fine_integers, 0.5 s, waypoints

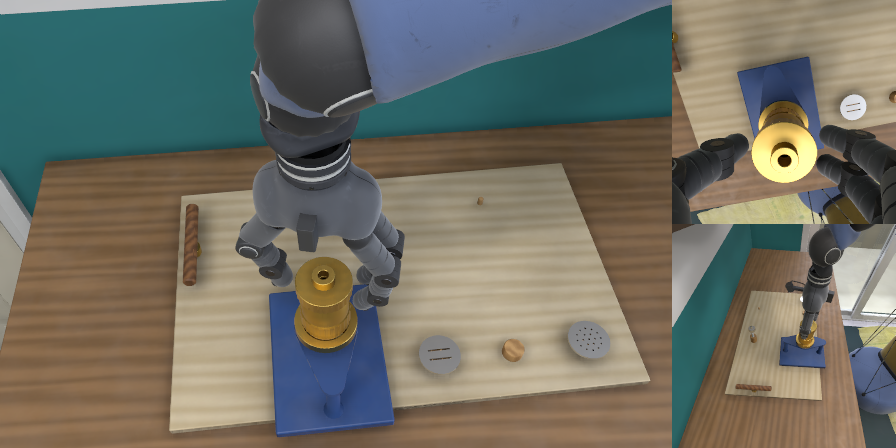R 741 -52 983, 0 -1 -100, -60 -80 1, 65, tips 0 -45 177, 15 42 178, -15 43 178. Camera 424 88 1551, 53 -26 -81, -46 -89 -1
74098,-5239,98303,29693,-9827,10,6513,0,-4493,17665,1517,4242,17757,-1517,4297,17807

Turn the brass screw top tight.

73992,-4999,98297,30754,5934,-34,6542,0,-4505,17666,1517,4275,17762,-1517,4402,17809
